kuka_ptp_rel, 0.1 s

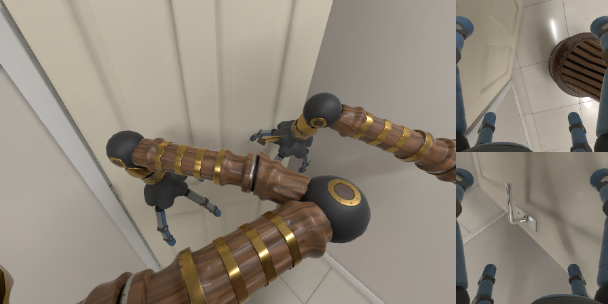R joints 48 87 -73 125 71 -88 100, 673 -117 1204, 48 18 -86, 81 -46 36, 195, tips 0 -110 179, 109 0 179, 0 109 179, -109 0 179. L joints -63 92 81 147 -86 -108 -5, 454 182 1127, 18 -28 -94, -25 -94 24, 195, tips 0 110 179, 110 0 179, 0 -110 179, -110 0 179. Torso joints 367. Camera 122 7 1625, 78 10 -61, 12 -99 0

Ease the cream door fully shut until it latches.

R: PTP_REL {A1 -0.57, A2 0.09, A3 -0.31, A4 -1.92, A5 -0.19, A6 1.27, A7 -2.17}
L: PTP_REL {A1 -0.01, A2 0.08, A3 -0.19, A4 -0.09, A5 -0.19, A6 -0.03, A7 0.08}
SET_torso({t1 -1.3})
